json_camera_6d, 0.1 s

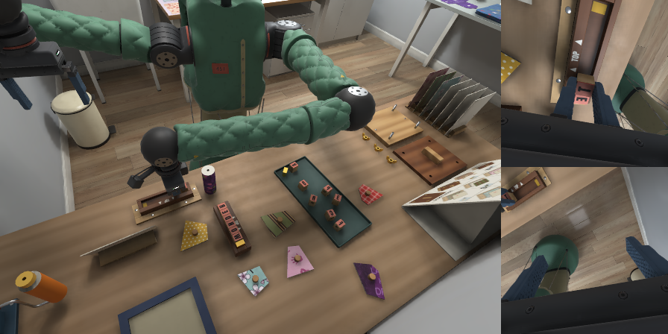R -441 -151 567, -5 63 78, -98 14 -18, 110. L -223 59 730, -13 50 86, -44 -80 40, 23. Base. Camera 673, 5 -63 -78
{"right": {"position": [-0.441, -0.151, 0.567], "rotation": [0.216, 0.766, -0.605, -0.975, 0.136, -0.176], "gripper": 0.110}, "left": {"position": [-0.223, 0.059, 0.730], "rotation": [-0.887, 0.327, -0.327, -0.443, -0.804, 0.396], "gripper": 0.023}, "base": [0.000, 0.000, 0.000]}

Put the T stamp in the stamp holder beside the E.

{"right": {"position": [-0.441, -0.151, 0.567], "rotation": [0.216, 0.765, -0.606, -0.975, 0.135, -0.177], "gripper": 0.110}, "left": {"position": [-0.222, 0.060, 0.733], "rotation": [-0.889, 0.325, -0.323, -0.440, -0.801, 0.405], "gripper": 0.018}, "base": [0.000, 0.000, 0.000]}
